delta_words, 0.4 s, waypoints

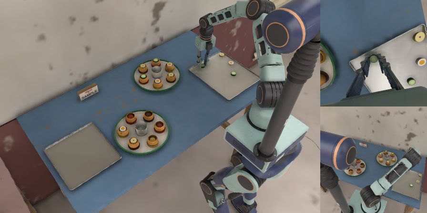R 232 1186 1393, 0 100 1, 90 0 44, 29. Base. Camera 1217, -1 75 67, 100 1 0

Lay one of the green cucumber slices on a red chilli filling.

R left 9 up 40 near 9 tipaway 0 close 1 B500500500
